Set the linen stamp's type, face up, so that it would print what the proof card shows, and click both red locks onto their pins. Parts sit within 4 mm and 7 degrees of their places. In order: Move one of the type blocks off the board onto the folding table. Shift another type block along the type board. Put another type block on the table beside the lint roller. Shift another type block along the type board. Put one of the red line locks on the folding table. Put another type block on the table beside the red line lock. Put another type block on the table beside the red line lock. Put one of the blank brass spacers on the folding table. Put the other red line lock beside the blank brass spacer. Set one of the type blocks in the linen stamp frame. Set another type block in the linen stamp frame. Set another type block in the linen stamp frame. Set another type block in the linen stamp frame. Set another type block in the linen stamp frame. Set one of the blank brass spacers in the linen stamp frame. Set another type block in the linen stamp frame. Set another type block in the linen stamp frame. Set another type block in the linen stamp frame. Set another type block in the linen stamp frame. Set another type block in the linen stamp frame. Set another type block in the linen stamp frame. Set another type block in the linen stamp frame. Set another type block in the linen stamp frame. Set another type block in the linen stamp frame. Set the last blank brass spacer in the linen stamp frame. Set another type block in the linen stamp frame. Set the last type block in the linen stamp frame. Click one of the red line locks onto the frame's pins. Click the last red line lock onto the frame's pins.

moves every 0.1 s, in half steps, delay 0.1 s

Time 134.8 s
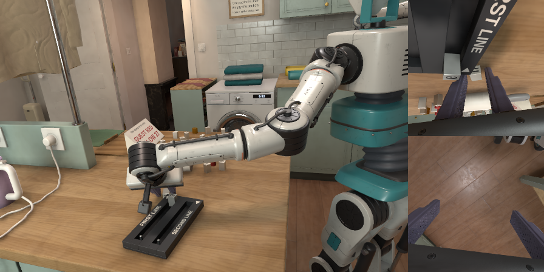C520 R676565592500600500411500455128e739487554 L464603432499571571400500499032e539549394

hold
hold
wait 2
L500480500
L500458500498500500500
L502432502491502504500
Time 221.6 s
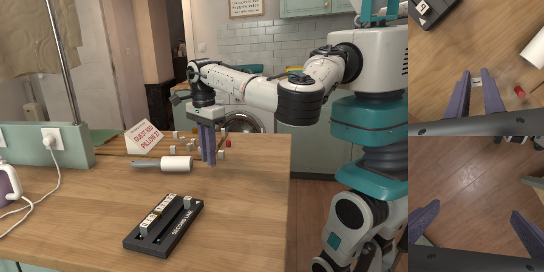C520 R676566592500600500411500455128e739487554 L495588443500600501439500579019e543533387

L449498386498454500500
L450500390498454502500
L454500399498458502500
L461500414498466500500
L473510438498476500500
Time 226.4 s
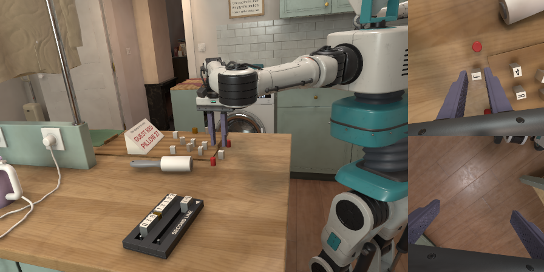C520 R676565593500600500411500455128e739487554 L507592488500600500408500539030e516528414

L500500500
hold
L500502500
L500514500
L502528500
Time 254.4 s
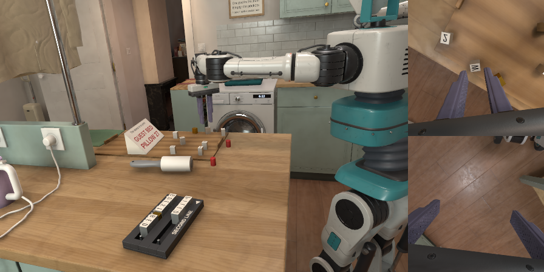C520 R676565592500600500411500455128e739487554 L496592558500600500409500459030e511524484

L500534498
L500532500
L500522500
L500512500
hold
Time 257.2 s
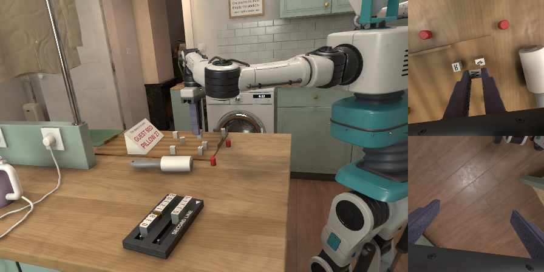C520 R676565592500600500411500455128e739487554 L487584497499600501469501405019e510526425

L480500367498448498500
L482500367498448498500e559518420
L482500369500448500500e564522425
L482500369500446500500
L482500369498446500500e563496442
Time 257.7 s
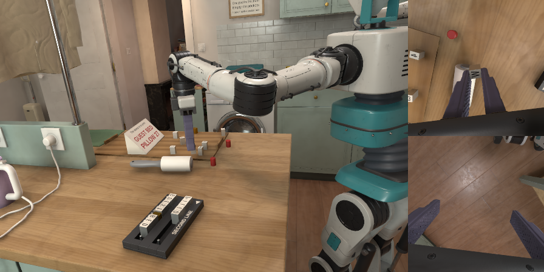C520 R676565592500600500411500455128e739487554 L482583461500600501519501402019e526531401

L482502367498448500500
L482508369498448500500
L480516369498448500500
L480520369498448500500e536506478
L482518369498448500500
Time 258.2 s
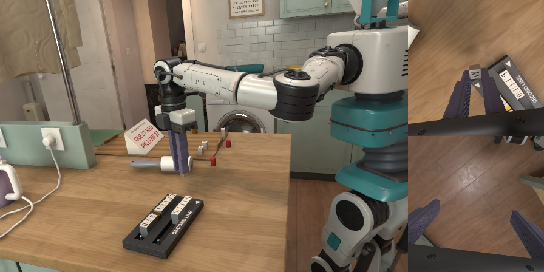C520 R676565592500600500411500455128e739487554 L477585424500600501565500424019e542530388

L484512379498450500500
L485506393498456500500
L488510423498470500500
L492516455498482500500
L496512480
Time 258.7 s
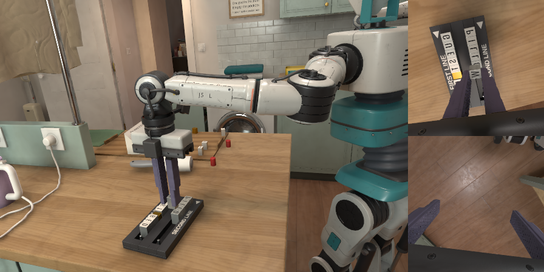C520 R676565592500600500411500455128e739487554 L473589394501600501590500457019e547531385

hold
L500500502500500500500
L500500502
L500502502
L500512502
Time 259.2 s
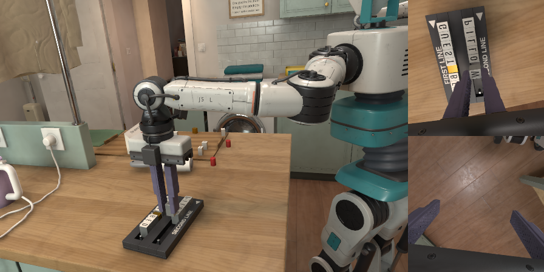C520 R676565592500600500411500455128e739487554 L473591391500600500592500461019e547531385

L500524502
L500528502
L500524502
L500520502
L500518502
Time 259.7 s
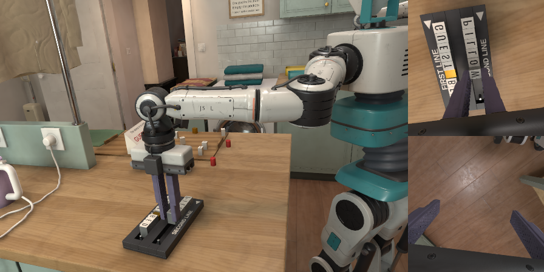C520 R676565592500600500411500455128e739487554 L473597392500600500592500460019e547533385

L501514504
L500510502
L500504502
hold
hold
L500500502500500500511
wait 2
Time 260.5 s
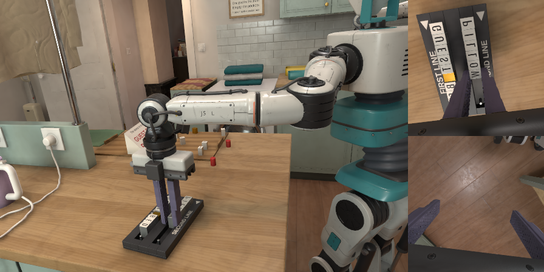C520 R676565592500600500411500455128e739487554 L473600392500600499592500461019e548534385

hold
hold
hold
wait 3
L500480500
L503460503
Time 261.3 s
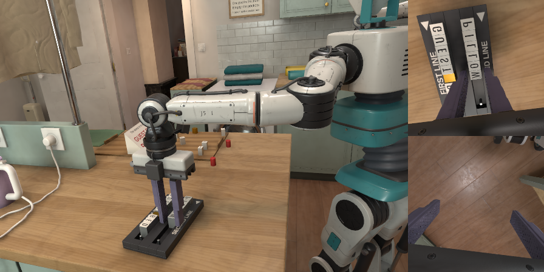C520 R676565592500600500411500455128e739487554 L473600392500600500592500460030e547534385

L510462518e509496496
L520476537e513506495
L534488566500502500500
L547496594500504500500
L554500611502506500500
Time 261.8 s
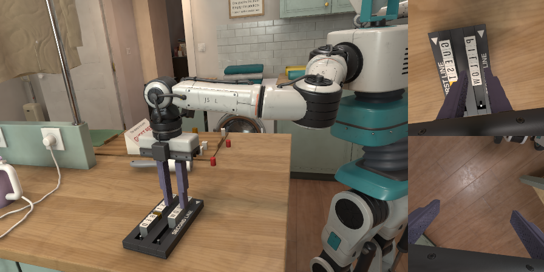C520 R676565592500600500411500455128e739486554 L477592401500600499592500460030e550533384

L558500619502506500500
L555502623502506498500e487504505
L551502624502506498500e472508512
L545500623502506498500e456504522
L541498624502506498500e441494531
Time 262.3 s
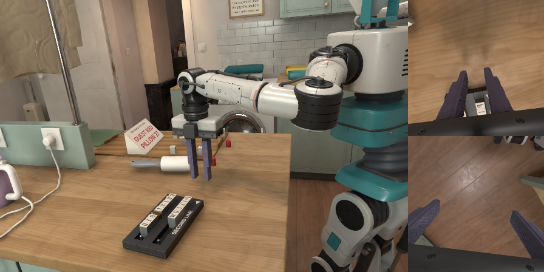C520 R676566592500600500411500455128e739487554 L492592432499600499589500455030e549534384

L534500624502506498500e433492539
L528502623502506500500e423490553
L518500625502506500500e418486564
L514500624502506500500e417486579
L504498624502506500500e419482591
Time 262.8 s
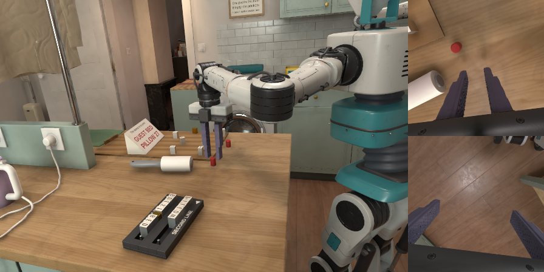C520 R676565592500600500411500455128e739487554 L501592470500600499586500449030e525531402

L497500623502506500500
L492500624502506500500
L485500624502504500500
L477500623502506500500
L469500625502506502500
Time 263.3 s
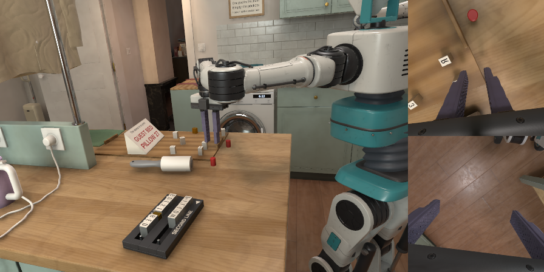C520 R676565592500600500411500455128e739487554 L500592500501600499584499446030e510526426

L465500626502506502500e479484623
L461500625502506502500e490482625
L453496626502506502500
L450496623500506502500
L452498610500506502500
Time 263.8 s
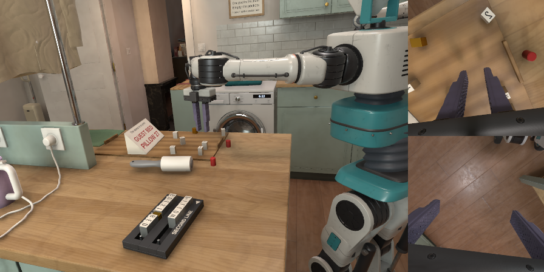C520 R676565592500600500411500455128e739487553 L491592535501600500581499441030e505523462

L457496597503506503500
L466498573503504503500
L475498546
L484498522
hold
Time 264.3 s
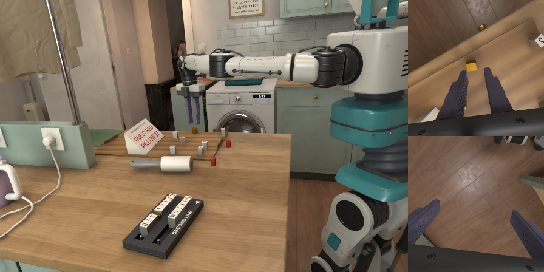C520 R676565593500600500411500455128e739487553 L482591558501600500579499438030e514524491

L496500501
hold
hold
L500512498500502500500
L500526498500504500500
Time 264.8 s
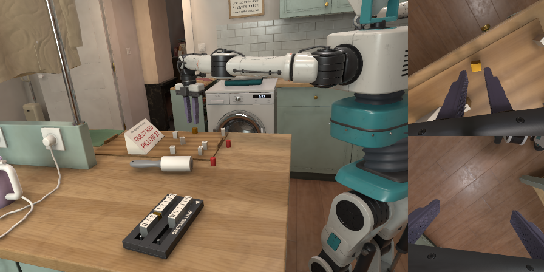C520 R676565592500600500411500455128e739487554 L481592559500600500578500438030e515524492

L500534500
L500534500500502500500
L500526500
L500514500
L500506500
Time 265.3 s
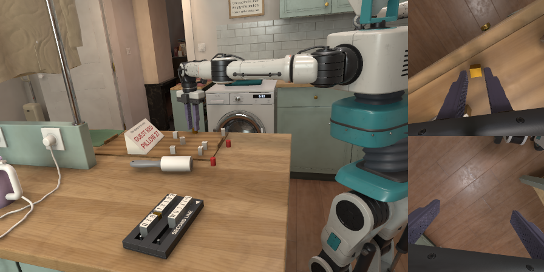C520 R676565592500600500411500455128e739487553 L481600559500600500577500436030e515528492

hold
hold
L500498500500500500470
hold
hold
hold
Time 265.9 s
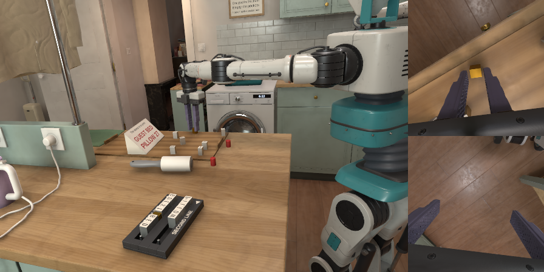C520 R676565592500600500411500455128e739487554 L481600559500600500577500436019e515528492

hold
hold
L500480500
L499460496e497476497
L498446480500498500500e488464474
L499446457e475470450
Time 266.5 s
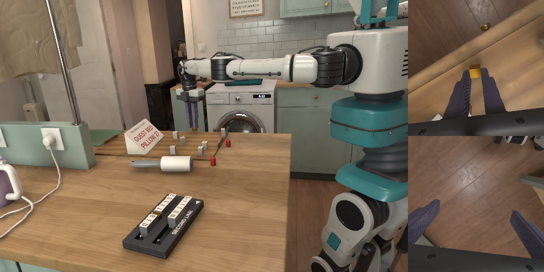C520 R676565593500600500411500455128e739487554 L481595559500600500577500436019e515526492

L496464425500496498500e465484413
L495486399500494498500e463494385
L493500381500494498500e469504374
L494500375500494498500e481504373
L495490372500494498500
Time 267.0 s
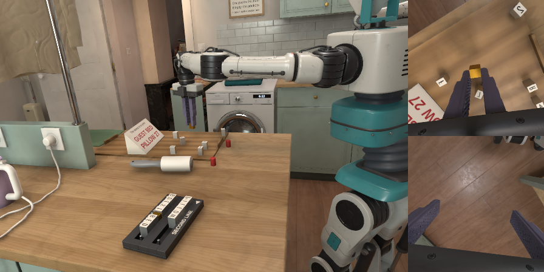C520 R676565592500600500411500455128e739487554 L479588537499600501580501439019e506522466

L495480372498494498500
L493478373498494498500
L493486371498494498500
L493494371498494498500
L493496373498494500500
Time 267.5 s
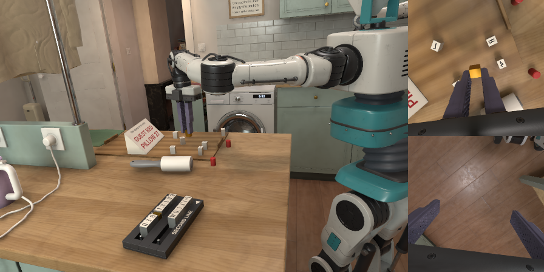C520 R676565592500600500411500455128e739487553 L478584502500600501583501444019e508525433

L493498373498494500500
L493500373500494498500
L493502373500494498500
L493500373498494500500e551524434
L494500375498494500500
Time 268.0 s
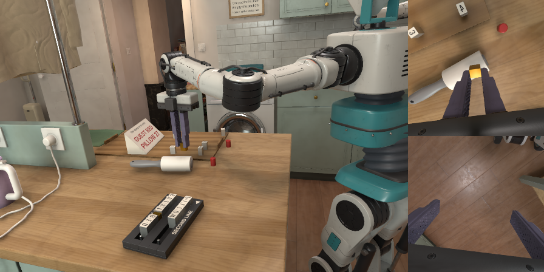C520 R676565592500600500411500455128e739487553 L476584467500600501586500449019e520530408

L494502375500494498500e555504443
L493504373498494498500e558478445
L494506375498494500500
L492516375498494500500
L492526375500494500500
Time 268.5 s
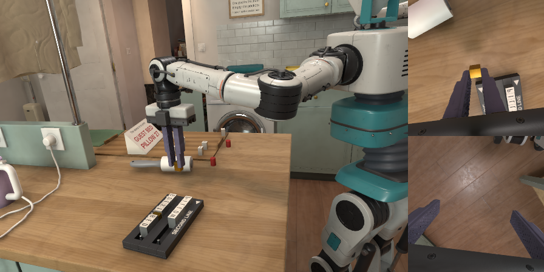C520 R676566592500600500411500455128e739487553 L474584432500600500589500454019e536530392

L493520373500494500500
L494506375498492502500e533502481
L494498385e518504490
Re500498500 L496500403498496500500
L496512431e503496497
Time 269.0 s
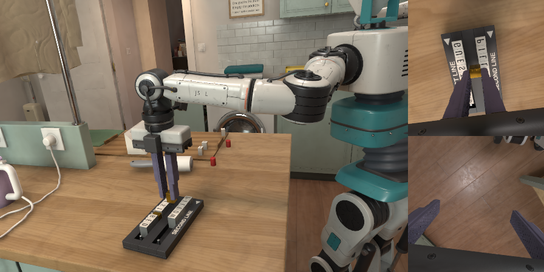C520 R676565592500600500411500455128e739487554 L472588398500600501591501459019e545531386

L498518460498498500500e500496498
L499512484498498500500
L499504496
hold
hold
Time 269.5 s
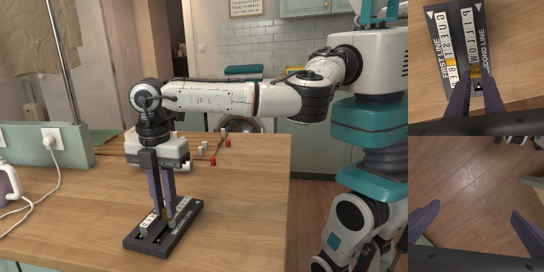C520 R676565592500600500411500455128e739487553 L471591387500600500592500461019e546531386

L500514502
L500526502
L498528500
L500524500
L500520502
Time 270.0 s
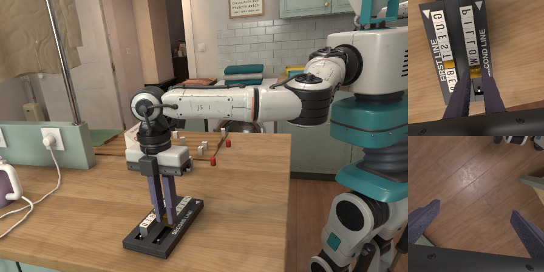C520 R676565592500600500411500455128e739487553 L471596388500600500592500461019e546532386

L501518504
L501514504
L500510502
hold
hold
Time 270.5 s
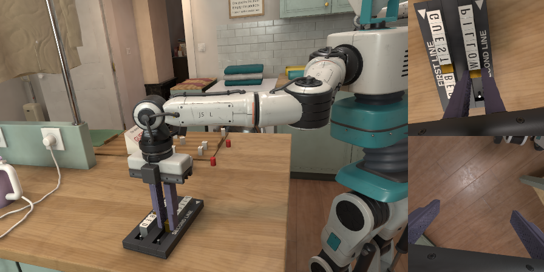C520 R676565592500600500411500455128e739487553 L471600388500600500592500461019e546534386

L500500502500500500511
hold
hold
hold
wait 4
L500480500
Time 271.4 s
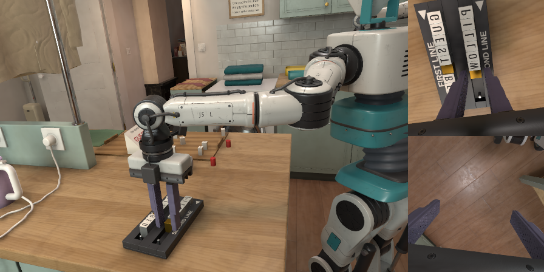C520 R676565592500600500411500455128e739487553 L471600388500600500592500461030e546534386

L500460502500502500500
L508462517500514500500
L516476537500530500500
L528490566500554500500
L538498594500576500500e517506492
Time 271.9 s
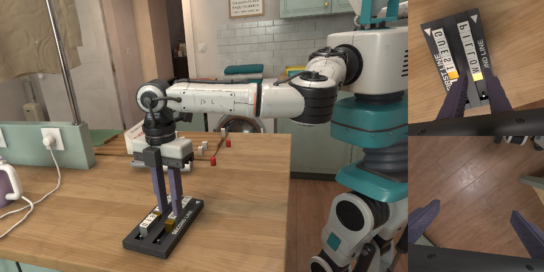C520 R676565592500600500411500455128e739487553 L475592397499600500580500440030e549531384

L544500611500590498500e511506496
L546500621502596498500e500502500
L547500625502598498500e485502507
L545500625502600498500e476500511
L543500626502600498500e465502518
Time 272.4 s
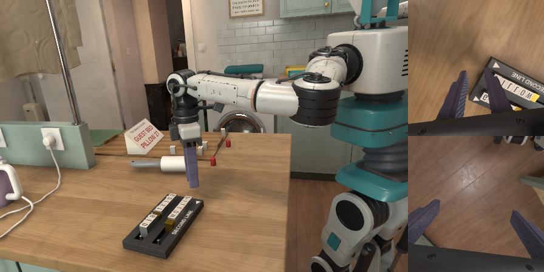C520 R676565592500600500411500455128e739487554 L486592426499600499513499401030e549532384

L543502626502598498500e452502526
L539500627502598500500e440496537
L537500627502598500500e434492545
L533500628502598498500e424488557
L531500628500598498500e419488572
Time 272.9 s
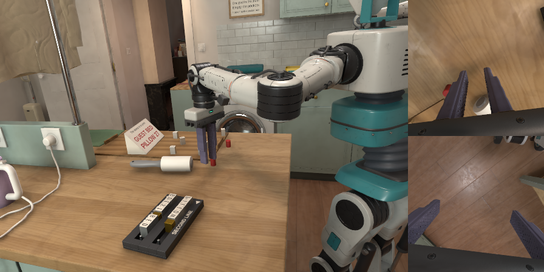C520 R676566592500600500411500455128e739487554 L498592464500600500421500439030e530530397

L529500627500598500500e422490584
L525500628502598500500e426486593
L523500628502598500500
L522500630502598500500
L520500631502598500500
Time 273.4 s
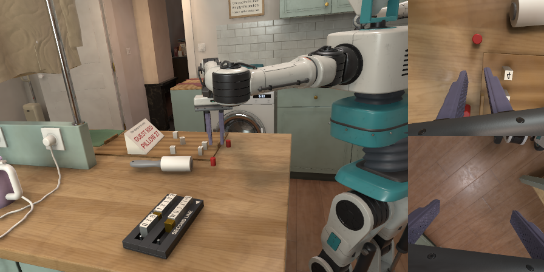C520 R676565592500600500411500455128e739487554 L505592496500600499402500519030e514527418

L518500631502598500500
L517498629502600500500e476488628
L515498628502598500500e488488627
L512496622502590502500e499492619
L511496608502580502500e507494603
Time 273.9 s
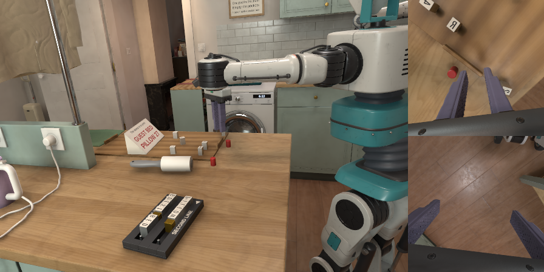C520 R676566592500600500411500455128e739487554 L510592531501600499457501590030e505524453

L506496576502558502500
L501498545502534502500
L500500520502516500500
L499500506
hold
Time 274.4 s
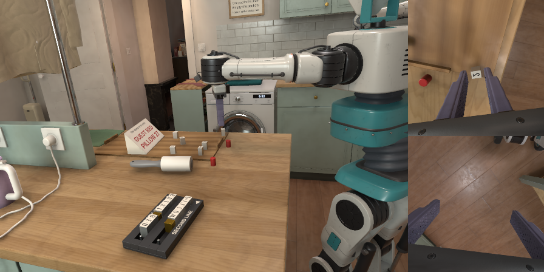C520 R676565592500600500411500455128e739487554 L512591546500600499495501600030e507524471

hold
hold
hold
L498500498
hold
hold
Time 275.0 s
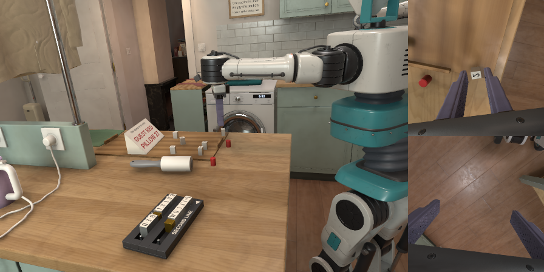C520 R676565592500600500411500455128e739487554 L511591546500600500494500600030e507524471

hold
L502514500
L502530498
L500536498
L500532500
L500524500
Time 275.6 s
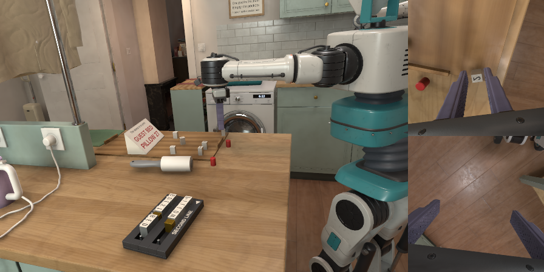C520 R676565592500600500411500455128e739487554 L511596546500600500494500600030e507526471

L500512500
L500504500
hold
L500500500500500500470
hold
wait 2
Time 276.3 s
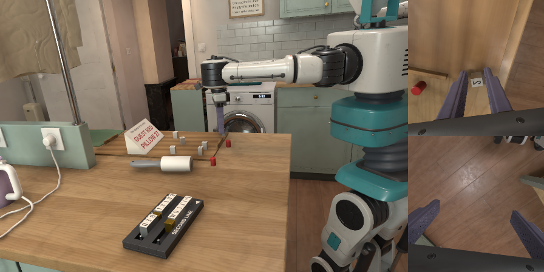C520 R676565592500600500411500455128e739487554 L511600546500600500494500600030e507527471

hold
hold
hold
hold
L500478500
L499456496
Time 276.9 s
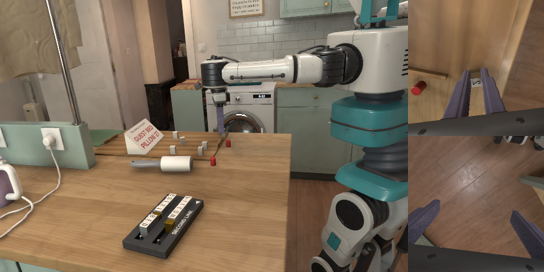C520 R676565592500600500411500455128e739487554 L511598546500600500494500600019e507527471

L495446477500496500500
L488448452500490500500
L479466419500484500500e491486420
L473488393500480500500e495496397
L470500380500476500500e503504379
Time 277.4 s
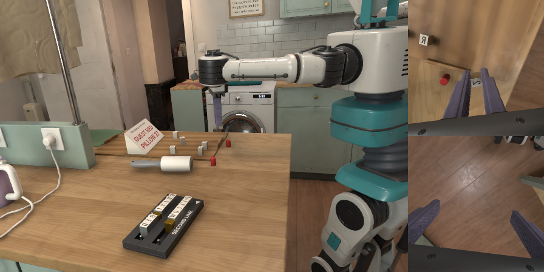C520 R676566592500600500411500455128e739487554 L508588532500600501486499599019e505523460

L467500372498474498500
L466488370498474498500
L468476370498474498500
L468478370498474500500
L466486370498476500500
